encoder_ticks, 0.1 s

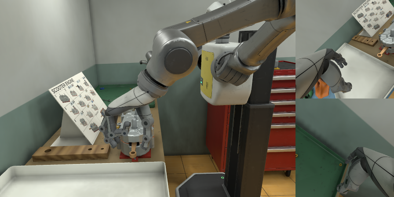R joints 64 112 -97 107 62 -63 113, 412 -768 863, 0 4 -100, 3 -100 -4, 50, tips 11 6 134, 16 96 135, 7 47 80, -10 44 71. L joints 28 128 -43 111 136 -35 -24, 459 598 1002, 0 0 -100, -97 25 0, 58, tips 13 -14 134, 26 -88 135, 7 -88 135, -11 -44 71. Torso joints 612. Base. Camera 405 1033 1243, 2 -96 -30, -100 -1 -4
2771,3318,947,3262,2754,1332,3333,50,11,6,134,16,96,135,7,47,80,-10,44,71,2366,3508,1556,3313,3601,1652,1774,58,13,-14,134,26,-88,135,7,-88,135,-11,-44,71,612,0,0,2048

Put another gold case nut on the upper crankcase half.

2753,3295,936,3229,2752,1346,3365,49,12,6,134,16,96,135,7,47,80,-11,44,70,2366,3508,1555,3313,3601,1652,1774,59,13,-13,133,26,-88,135,7,-89,135,-11,-44,71,612,0,0,2048
